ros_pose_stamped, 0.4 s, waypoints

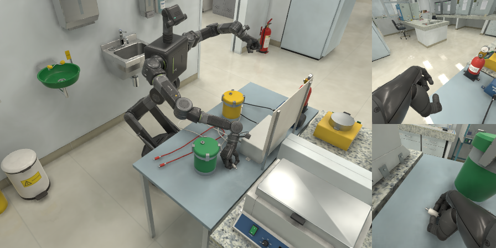R 648 -392 -3, 43 -8 -90, -38 -92 -10, 4, tips 18 32 107, 18 59 107, 6 43 74, -10 40 66, -21 39 59. L 472 404 299, 43 -30 -85, -58 -82 0, 15, tips 17 -26 107, 17 -68 107, 6 -43 74, -10 -40 66, -21 -39 59. Base. Camera 872 -1375 1126, -36 68 -64, 88 47 0
right_pose: {position: {x: 0.6482, y: -0.3922, z: -0.0028}, orientation: {x: -0.954, y: 0.201, z: -0.223, w: 0.005}}
right_gripper: {position: 0.0044}
right_thumb: {thumb_x: 0.0175, thumb_y: 0.0318, thumb_z: 0.1068}
right_index: {index_x: 0.0184, index_y: 0.0589, index_z: 0.1073}
right_middle: {middle_x: 0.0062, middle_y: 0.0433, middle_z: 0.0740}
right_ring: {ring_x: -0.0100, ring_y: 0.0402, ring_z: 0.0656}
right_little: {little_x: -0.0210, little_y: 0.0387, little_z: 0.0593}
left_pose: {position: {x: 0.4721, y: 0.4036, z: 0.2992}, orientation: {x: 0.917, y: -0.292, z: 0.260, w: 0.081}}
left_gripper: {position: 0.0151}
left_thumb: {thumb_x: 0.0171, thumb_y: -0.0257, thumb_z: 0.1065}
left_index: {index_x: 0.0171, index_y: -0.0681, index_z: 0.1074}
left_middle: {middle_x: 0.0064, middle_y: -0.0435, middle_z: 0.0738}
left_ring: {ring_x: -0.0099, ring_y: -0.0403, ring_z: 0.0661}
left_little: {little_x: -0.0214, little_y: -0.0387, little_z: 0.0595}
base: {forward: 0.0000, left: 0.0000, turn_left: 0.000}

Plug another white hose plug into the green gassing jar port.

right_pose: {position: {x: 0.6483, y: -0.3913, z: -0.0054}, orientation: {x: -0.954, y: 0.201, z: -0.222, w: 0.007}}
right_gripper: {position: 0.0000}
right_thumb: {thumb_x: 0.0203, thumb_y: 0.0518, thumb_z: 0.0944}
right_index: {index_x: 0.0227, index_y: 0.0413, index_z: 0.0953}
right_middle: {middle_x: 0.0062, middle_y: 0.0433, middle_z: 0.0710}
right_ring: {ring_x: -0.0100, ring_y: 0.0402, ring_z: 0.0626}
right_little: {little_x: -0.0201, little_y: 0.0390, little_z: 0.0558}
left_pose: {position: {x: 0.4726, y: 0.4035, z: 0.2991}, orientation: {x: 0.917, y: -0.292, z: 0.260, w: 0.080}}
left_thumb: {thumb_x: 0.0164, thumb_y: -0.0250, thumb_z: 0.1068}
left_index: {index_x: 0.0172, index_y: -0.0683, index_z: 0.1075}
left_middle: {middle_x: 0.0064, middle_y: -0.0436, middle_z: 0.0737}
left_ring: {ring_x: -0.0100, ring_y: -0.0405, ring_z: 0.0656}
left_little: {little_x: -0.0213, little_y: -0.0393, little_z: 0.0593}
base: {forward: -0.0001, left: 0.0002, turn_left: 0.000}
